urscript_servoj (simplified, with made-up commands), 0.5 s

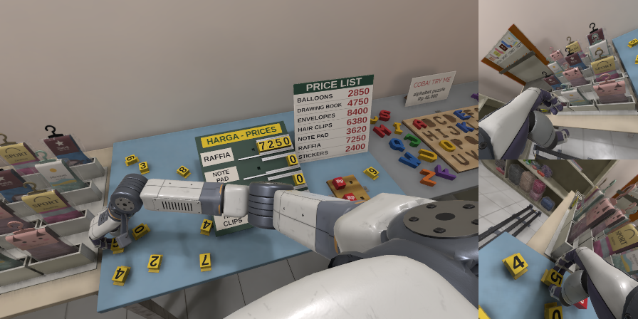R joints 43 4 -63 70 52 -55 -21, 519 128 31, 0 0 -100, 30 95 0, 23, tips 15 29 124, 23 67 125, 6 67 125, -10 40 63, -21 39 57. L joints 64 87 -69 127 54 -67 62, 470 390 264, 0 1 -100, -97 -25 0, 37, tips 15 -20 124, 24 -73 125, 6 -73 125, -10 -41 66, -21 -39 59. Torso joints 808. Base. Head -31 49. Camera 117 -39 695, 56 -33 -76, -51 -86 0
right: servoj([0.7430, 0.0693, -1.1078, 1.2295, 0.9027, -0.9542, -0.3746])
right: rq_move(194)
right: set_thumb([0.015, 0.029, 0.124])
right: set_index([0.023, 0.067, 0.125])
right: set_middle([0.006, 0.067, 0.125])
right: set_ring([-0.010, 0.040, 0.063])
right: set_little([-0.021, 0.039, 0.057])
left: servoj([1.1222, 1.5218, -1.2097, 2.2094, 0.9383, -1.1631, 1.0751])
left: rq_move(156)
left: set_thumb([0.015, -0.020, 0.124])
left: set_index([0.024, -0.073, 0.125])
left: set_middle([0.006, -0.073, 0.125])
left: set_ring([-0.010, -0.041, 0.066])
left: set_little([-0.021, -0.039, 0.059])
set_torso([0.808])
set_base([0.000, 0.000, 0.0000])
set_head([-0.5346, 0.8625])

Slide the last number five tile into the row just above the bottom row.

right: servoj([0.7161, 0.4104, -1.0661, 1.6981, 0.9069, -1.0648, -0.2879])
right: rq_move(233)
right: set_thumb([0.017, 0.050, 0.116])
right: set_index([0.022, 0.055, 0.122])
right: set_middle([0.006, 0.056, 0.121])
right: set_ring([-0.010, 0.041, 0.058])
right: set_little([-0.021, 0.040, 0.053])
left: servoj([1.1210, 1.5227, -1.2108, 2.2090, 0.9370, -1.1606, 1.0754])
left: rq_move(155)
left: set_thumb([0.015, -0.021, 0.124])
left: set_index([0.024, -0.072, 0.125])
left: set_ring([-0.010, -0.040, 0.065])
left: set_little([-0.021, -0.039, 0.058])
set_head([-0.5332, 0.8624])
